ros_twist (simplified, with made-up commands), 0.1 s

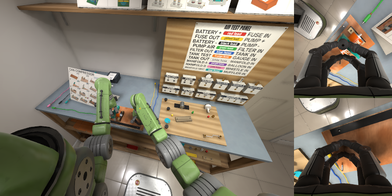R 476 160 32, 0 1 -100, 29 96 1, 0, tips 19 -4 145, 18 5 145, -18 5 145, -18 -4 145. L 465 345 125, 0 0 -100, 76 65 0, 20, tips 18 18 147, 18 -19 147, -18 -6 142, -18 6 143. Base. Camera 107 18 737, 65 15 -74, 23 -97 0

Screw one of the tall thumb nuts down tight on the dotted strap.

right_twist: {linear: {x: 0.000, y: 0.000, z: 0.000}, angular: {x: 0.00, y: 0.00, z: 0.00}}
right_gripper: {position: 0.000}
right_thumb: {thumb_x: 0.000, thumb_y: 0.000, thumb_z: 0.000}
right_index: {index_x: 0.000, index_y: 0.000, index_z: 0.000}
right_middle: {middle_x: 0.000, middle_y: 0.000, middle_z: 0.000}
right_ring: {ring_x: 0.000, ring_y: 0.000, ring_z: 0.000}
left_twist: {linear: {x: -0.038, y: -0.022, z: 0.000}, angular: {x: 0.00, y: -0.02, z: -2.19}}
left_gripper: {position: 0.005}
left_thumb: {thumb_x: 0.000, thumb_y: 0.000, thumb_z: 0.000}
left_index: {index_x: 0.000, index_y: 0.000, index_z: 0.000}
left_middle: {middle_x: 0.000, middle_y: 0.000, middle_z: 0.000}
left_ring: {ring_x: 0.000, ring_y: 0.000, ring_z: 0.000}
cmd_vel: {linear: {x: 0.000, y: 0.000}, angular: {z: 0.00}}
